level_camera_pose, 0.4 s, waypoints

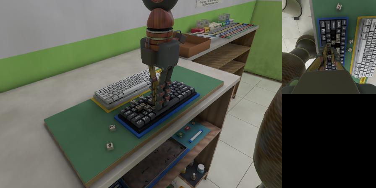R 41 294 417, 0 100 0, -67 0 74, 14. Camera 364, -2 54 84, 100 3 0
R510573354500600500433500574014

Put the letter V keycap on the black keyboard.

R510574354500600500433500574017
